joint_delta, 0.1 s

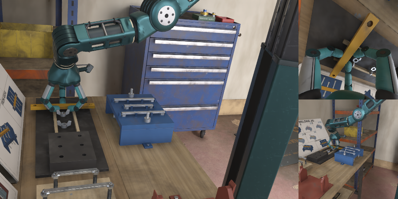R joints -32 40 39 -40 -84 -79, 533 197 15, 0 0 -100, -45 89 0, 28, tips 0 -23 137, 19 11 136, -19 11 136. Torso joints 737. Base. Camera 213 987 442, 7 -91 -40, -98 -14 13

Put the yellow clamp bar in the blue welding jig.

R500498501499500500492t500503496i494496494m505497495 B500500500
